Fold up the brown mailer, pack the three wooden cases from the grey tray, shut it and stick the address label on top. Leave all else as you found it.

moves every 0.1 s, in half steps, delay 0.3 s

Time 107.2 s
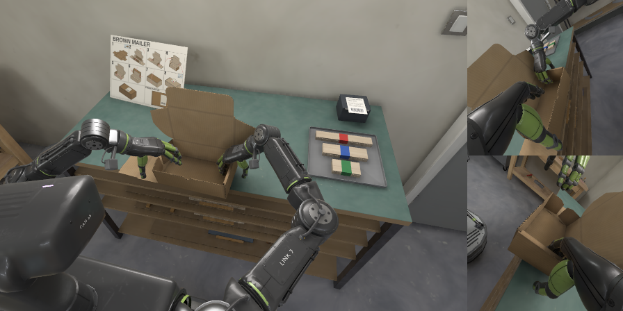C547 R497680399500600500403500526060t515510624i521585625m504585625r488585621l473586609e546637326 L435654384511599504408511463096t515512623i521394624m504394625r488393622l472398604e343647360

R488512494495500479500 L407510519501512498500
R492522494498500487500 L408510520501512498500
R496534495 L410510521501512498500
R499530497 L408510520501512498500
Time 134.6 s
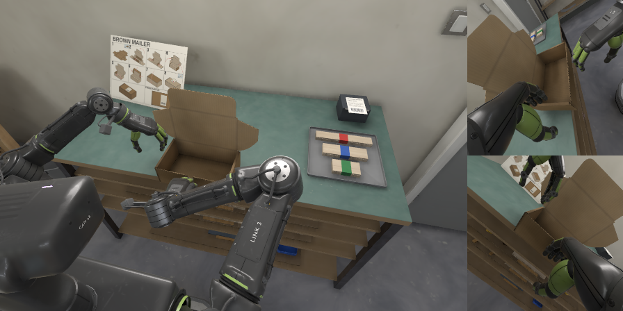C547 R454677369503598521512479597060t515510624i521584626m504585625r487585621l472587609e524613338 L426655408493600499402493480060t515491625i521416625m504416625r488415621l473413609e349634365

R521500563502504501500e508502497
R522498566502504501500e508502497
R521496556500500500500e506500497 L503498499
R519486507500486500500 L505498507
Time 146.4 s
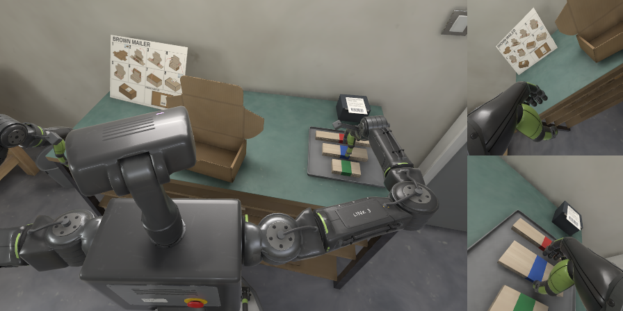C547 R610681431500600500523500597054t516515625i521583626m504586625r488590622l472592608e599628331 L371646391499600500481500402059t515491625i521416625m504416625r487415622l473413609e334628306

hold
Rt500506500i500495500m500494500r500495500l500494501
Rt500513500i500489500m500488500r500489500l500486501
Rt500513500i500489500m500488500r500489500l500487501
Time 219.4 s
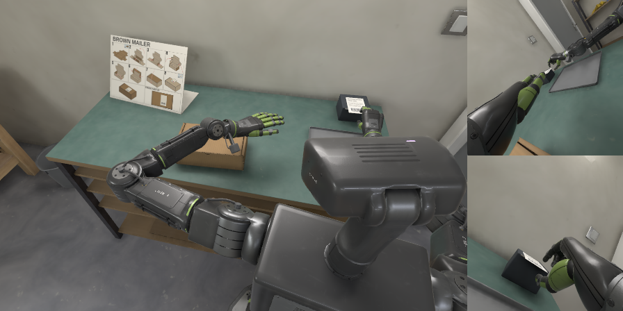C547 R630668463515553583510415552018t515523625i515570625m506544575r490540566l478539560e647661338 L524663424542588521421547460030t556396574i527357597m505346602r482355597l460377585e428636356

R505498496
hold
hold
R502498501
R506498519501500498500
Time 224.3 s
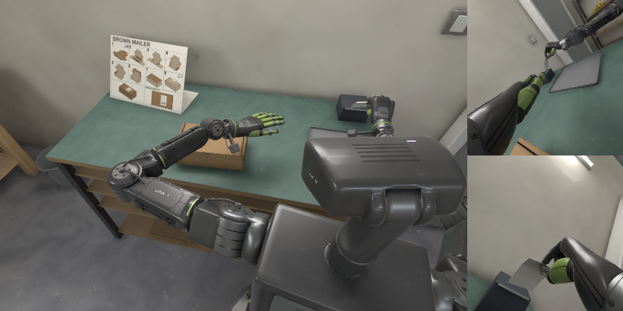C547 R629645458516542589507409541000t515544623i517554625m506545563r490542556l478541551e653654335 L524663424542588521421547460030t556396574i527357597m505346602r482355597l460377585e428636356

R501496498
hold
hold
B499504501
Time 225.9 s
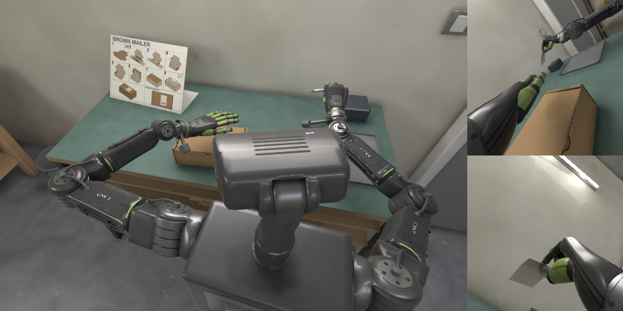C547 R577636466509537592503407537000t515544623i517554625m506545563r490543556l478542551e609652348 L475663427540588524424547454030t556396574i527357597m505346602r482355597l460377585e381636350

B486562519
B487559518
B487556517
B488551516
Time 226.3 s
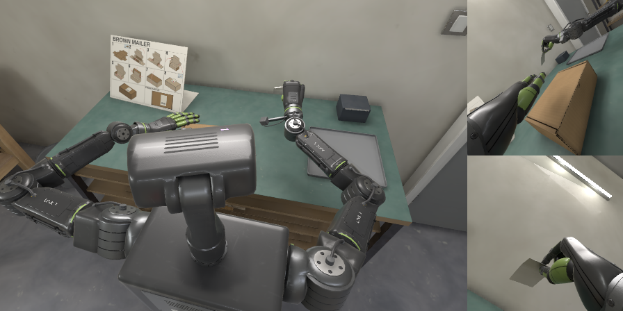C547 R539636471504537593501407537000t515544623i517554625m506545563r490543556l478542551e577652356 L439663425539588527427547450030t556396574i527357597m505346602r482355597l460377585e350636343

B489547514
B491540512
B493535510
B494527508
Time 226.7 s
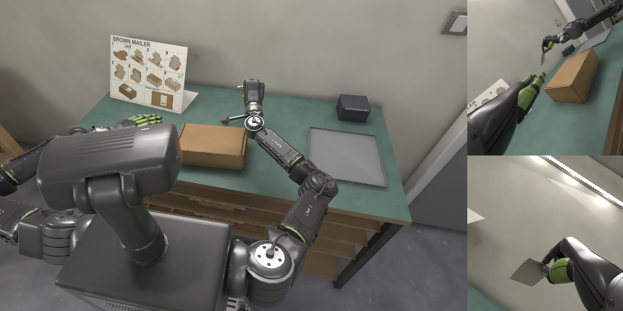C547 R505636473499537593499407537000t515544623i517554625m506545563r490543556l478542551e551652360 L408663423537588529430547446030t556396574i527357597m505346602r482355597l460377585e324636337

B496519506
B498511504
hold
hold
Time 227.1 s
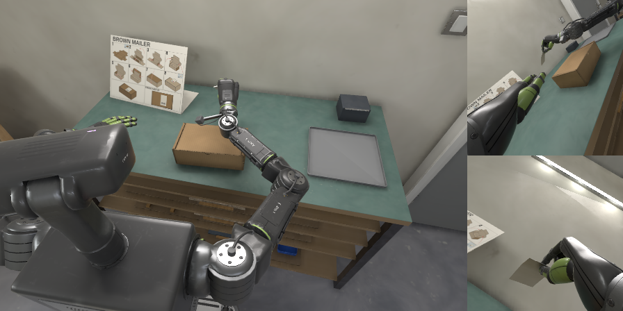C547 R486636474497537593498407537000t515544623i517554625m506545563r490543556l478542551e538652361 L391663421537588530432547444030t556396574i527357597m505346602r482355597l460377585e312636334

hold
hold
hold
R491502452504506500500 L517498511499512502500
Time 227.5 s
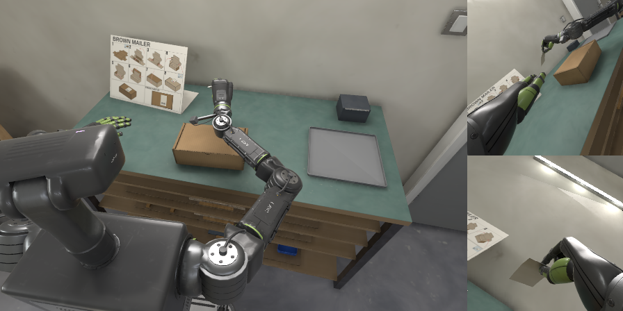C547 R483636474496537593498407537000t515544623i517554625m506545563r490543556l478542551e535652362 L388663420536588530432547444030t556396574i527357597m505346602r482355597l460377585e309636333

R485510409509510500500 L539498525498522504500
R483514394510512498500e526534468 L549498528498526504500
R483510394512514499500e518530473 L546496528500528504500
R481510393512514499500e510532476 L543496529500528504500
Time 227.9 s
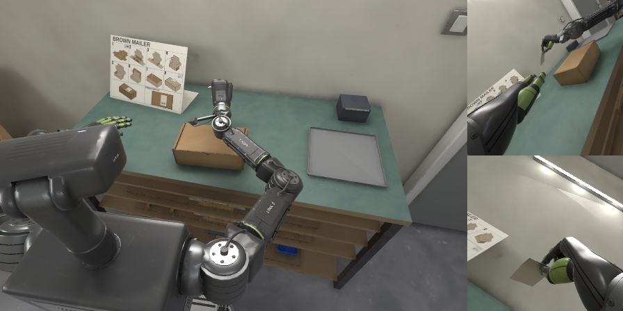C547 R481637467498535594499406535000t515544623i517554625m506545563r490543556l478542551e538656359 L390663422537589527428546448030t556396574i527357597m505346602r482355597l460377585e312640339

R480512395510512498500e506536476 L544498528500526504500
R480510395509512500500e499536479 L546498528498526504500
R481518398509512500500t503509497i501491497e494540481 L546498528498526504500
R487548421509508500500e494544477 L546498528500528504500
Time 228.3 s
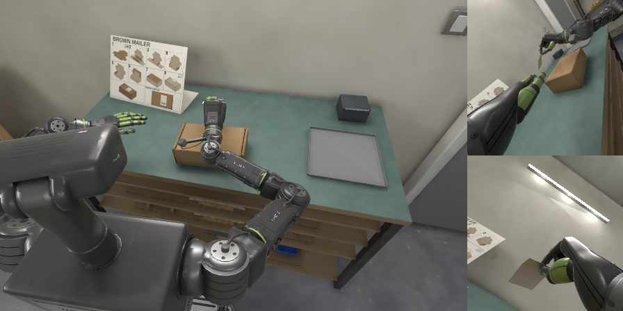C547 R478639445507528596501404528000t515544623i517554625m506545563r490543556l478542551e541662353 L400663429539590518417543464030t556396574i527357597m505346602r482355597l460377585e321648354

R493574449e497544471 L546498528500528504500
R498566470490502502500 L546498528498526504500
R500542482476500503500 L546498528498526504500
R499526488470500505500 L547498527500526504500
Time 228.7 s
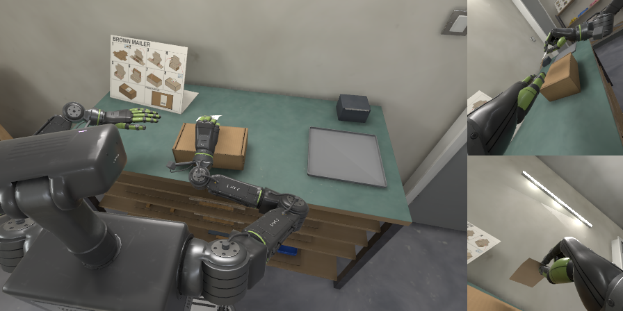C547 R475645427513522597503403522000t516544623i517554625m506545563r490543556l478542551e540669349 L409663434540591510411541480030t556396574i527357597m505346602r482355597l460377585e331651366

R500520491468500506500 L549500523501524503500
R499514493468500506500 L561506509499516502500
R498512495469500504500e495488513 L573510495
R500512496469500504500e496484516 L578512489502500501500
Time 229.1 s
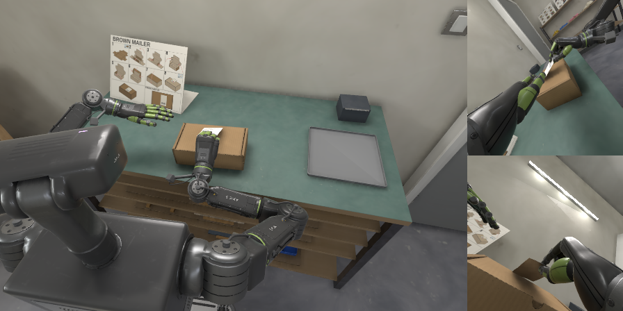C547 R475657423513539591506408538000t516544624i517554625m506545563r490543556l478542551e540673346 L420663441538592500408538501030t556396574i527357597m505346602r482355597l460377585e351649381

R500510496470500505500e495488513 L580514485
R500506496482500504500 L587520484
L592526483e546510511
L581532483
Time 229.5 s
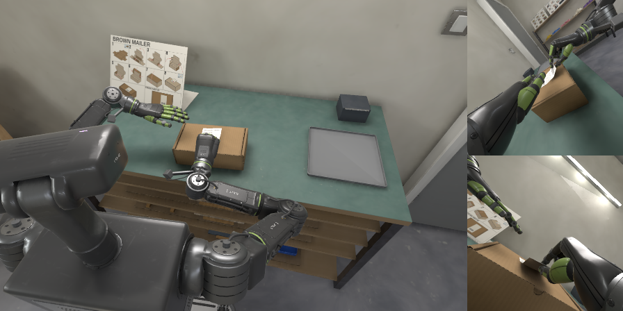C547 R474661422511560579508420559000t516544624i517554625m506545563r490543556l478542551e539671349 L436666441537593497407537506030t556396574i527357597m505346602r482355597l460377585e360650385

L558534488
L529544492
L506546497
L499550497
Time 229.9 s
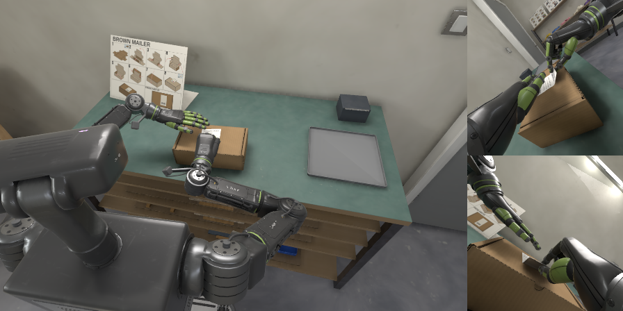C547 R474662421511564576509423564000t516544624i517554625m506545563r490543556l478542551e539671349 L452671439537593498407537505030t556396574i527357597m505346602r482355597l460377585e368652386

L499544497
L499534497m499501501l500501501
L499528497t501501501m499504504r500503505l500501501
Lt501502502m499505505r500504506l500501502
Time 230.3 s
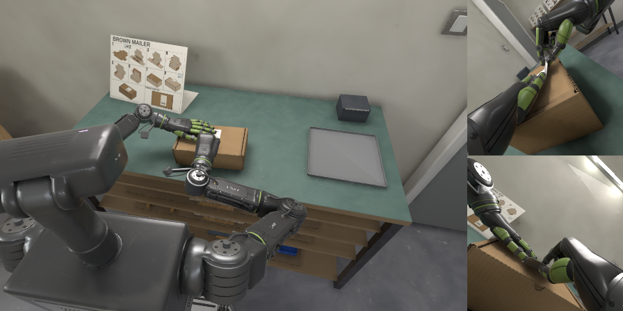C547 R474662421511564576509423564000t516543624i517554625m506545563r490543556l478542551e539671349 L456682438539592498408539505031t555396574i527355595m505344599r483353594l460377584e370659385

Lt501502503m499505506
R500496500t501507497i501493497 Lm499503504r499503504
R499490497t500503499i500498499 Lt502502504i499503504m499503505r499504504l501502503
R500486496t500499500i500501500 Lt503503504i499504505m499505506r499504505l501503504
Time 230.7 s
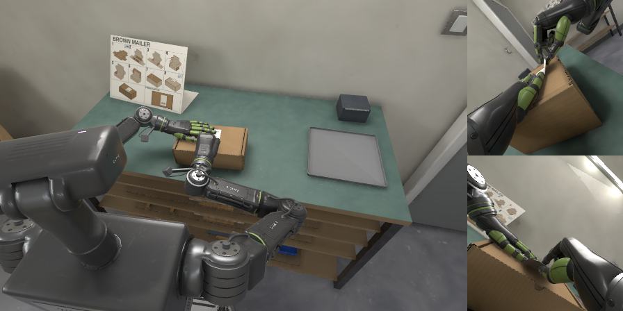C547 R474662421511564576509423563000t516543624i517554625m506545563r490543556l478542551e539671349 L457683438542591498409542506031t554395572i527354593m505344598r483352594l460375583e371660384

R500486496t500497500i500504500 Lm499506508
R498488490t500496499i499506500 Lt503503504i499505506m499507508r499506507l500503504
R495488475t500493499i499506500m500499505r500498504l501498502 Li499506507m498507508r499505506
R494486456t499494499i499505501m500499504r500499504l500499503 Lm498508508l500504504
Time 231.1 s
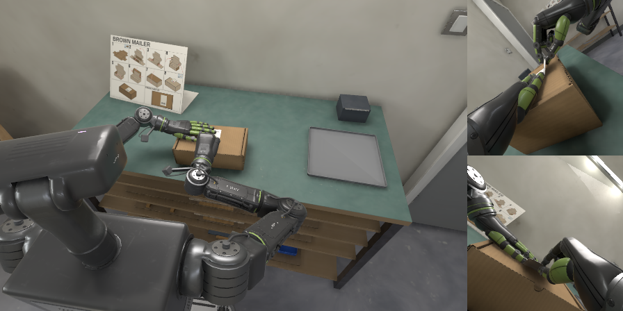C547 R474661421511564576509423564000t516540625i517554625m506545563r490543556l478542551e539670350 L457683438542591498409542505031t553395573i527354594m505344599r483352594l460376584e371660384

R490484445t499496499m500499508r500498507l501498506 Lt503503504i498506507r499505506l500505505
R491486443500500500500r500500504e494502503 Lt501503503
R493488461t497501498l500499502 Lt495500503i497506507m496508508l499499499
Rt497502498m500500502r500500502l500500502 Lt494499504r497505505l499497497
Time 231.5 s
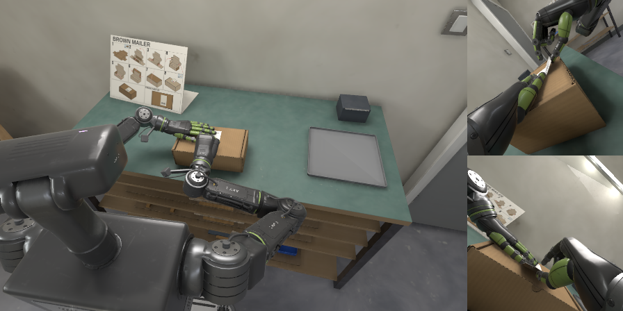C547 R474660416511564576509423563008t517529625i516561625m506544566r490542559l478540553e539672349 L457682437542591498410542508032t560397574i528355595m506345600r483353596l461378587e371660384

Rt498502499m500500502r500500502 Lt492498503i496506507m496508508l499497496
Rm500500502 Lr497506505
Rm500500502r500500502l500500501 Lt495500503m497508509r498508507l500499499
Lt497500502i497507508r498508508
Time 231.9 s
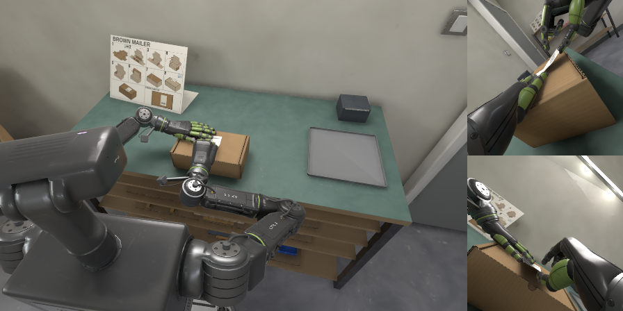C547 R473659410511564576509423563008t515530623i516562626m506543572r490541563l478539558e538672349 L457682437542591498410542508033t560398575i528355596m505346600r483354596l460378587e371660384

Rt500497501i499504500r500499501 Lt497500502r498508507
R499500502t500492501i499507500r500499501l501500501 L493530505t497500501i497507508m498509509r499508508
Rt501493501 L493536505t496499501m498509509
Lt496499500i497508508r499509509
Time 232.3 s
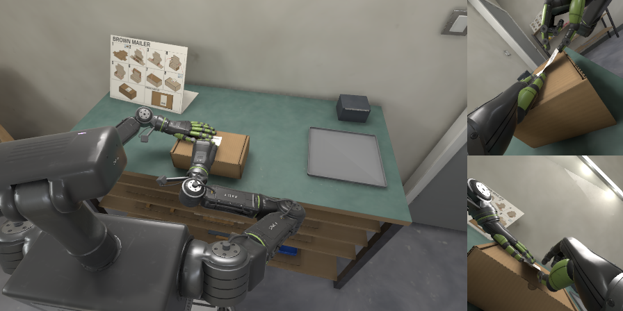C547 R473659410511564576509423563006t514531623i516562626m506543574r490541565l478539559e538672349 L457682437542591498410542508032t557397576i527356596m504346600r482355596l460377585e371660384

L492536507m498509510
R499500497 Li497508508r500509510
R498500490 Li497507507m498510511
R496502487 Lt499500501i497508508r500510511
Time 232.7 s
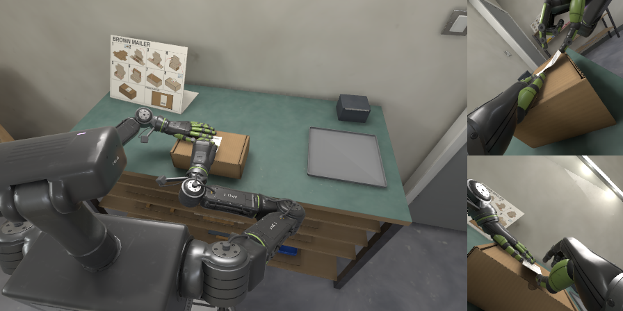C547 R473659410511564576509423563016t515524624i515569626m506543574r490540566l479539560e538672349 L457682437543590499410543508031t555396575i527355596m504346600r482355596l460377585e371660384

R494502486 Lr500509509
R496500491 Lr500509509
Li497508508
Lt500500501r500509510
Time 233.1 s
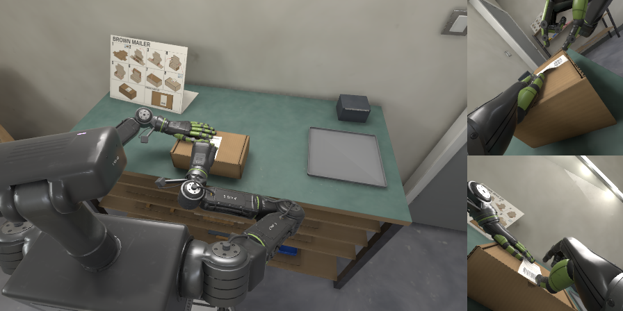C547 R472659407511564576509423563017t515524624i515569626m506543574r490540566l479539560e538672349 L457682437543590499410543508030t554396575i527356596m504345601r482355596l460377585e371661384

Li496509509
hold
Lt501500500
R500502504 Lm498511511
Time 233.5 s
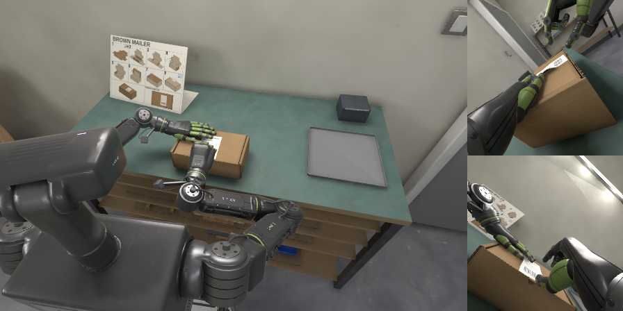C547 R472659406511564576509423563017t515524624i515569626m506543574r490540566l479539560e537673350 L457682437543590499410543508030t554396575i527356596m504345601r482355596l460377585e371661384

R500502509
Lt498500500i497509510
R499502506 Lt501501500
Lt501501500i497510510m497512511
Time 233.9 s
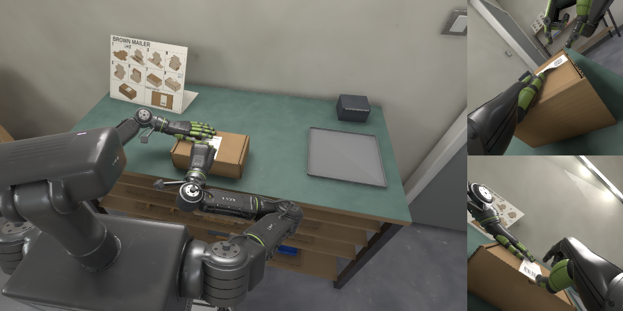C547 R472659406511564576509423563017t515524624i515569626m506543574r490540566l479539560e537673350 L457682437544590499410543508030t555396574i527356596m505346601r482354597l460377585e371661384

Lt500501500r499509510
Rt500499500i500502500 L493534505
R513498493508506497500t500487500i500514500 L493516505t501500500i496510510m497512512r499508509
R526492480521512495500t500475500i500525500 L493490505t503500500m497512512r499509509
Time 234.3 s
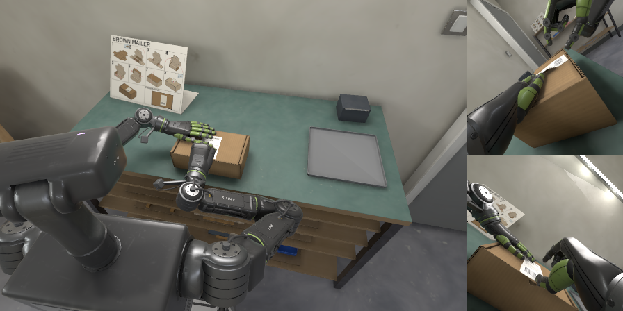C547 R471659406511564576509423563017t515524624i515569626m506543574r490540566l479539560e537673350 L457682437544590499410544508030t554396574i527356596m505346601r483354597l460377585e371661384

R533488472528516494500t501469499i500530499 L484478505t500499500m497512511e491470509
R534488470531516493500t500475498i500524497e510524467 L475478505t501500500m498509508r499507506e481472506
R534488475531510493500e523522456 L475482492498502508500i499505505m499508506r500505504
R536492478530502495500t500494499e544502451 L481480476500508504500t501500500i501502502m500506505r500503502
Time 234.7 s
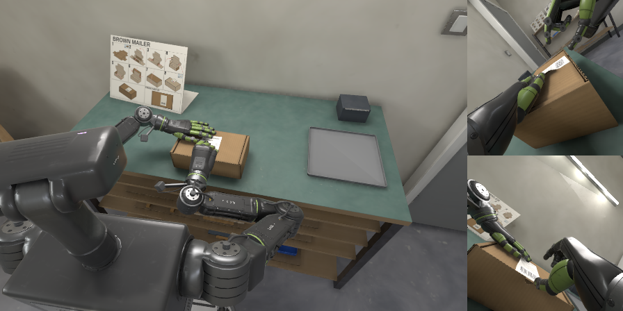C547 R474658405515558580510419557034t515513625i515581626m506543574r490540566l479539560e538674348 L457680437542591498409542507026t555396574i525360601m504350605r483358601l460377585e371659385

R540492487527492496500 L485478468499512502500i503494495m501502502r500495495
R544494494524482497500 L488476467499512502500i503492493m502496498r501492492
R539494498516474499500 L494482477499508502500t501501500i502494493m502491493r501491491
R532496499504468500500 L498492490500504500500i501497496m502490491
